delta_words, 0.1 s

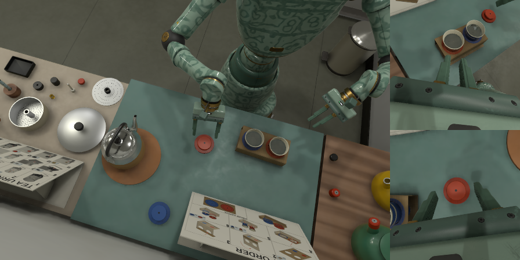R 82 919 315, -7 84 -54, -99 0 13, 73. L 465 836 336, -62 70 -36, -50 0 87, 19. Base. Camera 1019, 4 94 34, 100 -5 0

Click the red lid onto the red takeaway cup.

R right 7 down 13 away 2 tipaway 2 cw 1 L right 0 B500500500
